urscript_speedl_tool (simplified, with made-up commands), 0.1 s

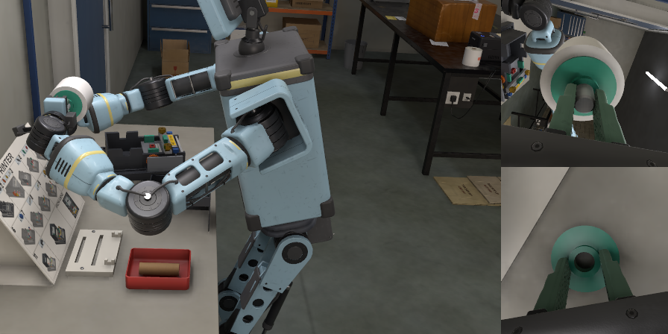R -565 939 1700, -15 97 -20, -78 0 63, 35. L -447 584 1484, -7 5 100, 0 -100 5, 20. Base. Camera 959, 3 44 90, 100 -7 0

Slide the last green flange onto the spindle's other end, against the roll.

right: speedl(in_tool([0.000, 0.000, 0.000, 0.00, 0.00, 0.00]), a=5)
right: rq_move(254)
left: speedl(in_tool([0.000, 0.000, 0.000, 0.00, 0.00, 0.00]), a=5)
left: rq_move(255)
set_base([0.000, 0.000, 0.00])
